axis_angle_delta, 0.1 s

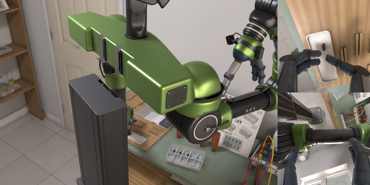R 244 -236 1645, 0 0 -100, 100 0 0, 126, tips 0 -75 146, 12 74 147, -12 74 147. L 313 578 893, 0 0 -100, 100 3 0, 12, tips 0 15 129, 12 -14 130, -12 -14 131. Base. Camera -432 -760 2128, 45 72 -54, 85 -53 0

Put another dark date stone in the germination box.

right position: 0.0 0.0 0.0
left position: -0.2 1.2 -2.3; rotation: 0.00 0.01 1.00 3.0; gripper: 1.3; thumb: 0.0 0.0 0.0; index: 0.0 0.0 -0.1; middle: 0.0 0.0 0.0
base: 0.0 0.0 0.0
